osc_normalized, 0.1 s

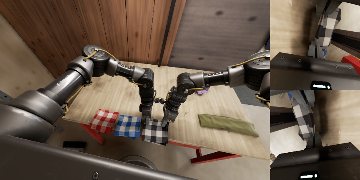R 386 -108 845, -42 16 -89, 91 4 -42, 4. L 386 -17 844, -41 -16 -90, -91 3 41, 4. Base. Camera 125 14 1447, 63 12 -77, 18 -98 0

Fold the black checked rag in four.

[0.006, 0.001, 0.005, -0.002, -0.030, 0.000, 0.98, 0.008, 0.002, 0.005, -0.002, -0.026, 0.000, 1.00, 0.000, 0.000, 0.000]
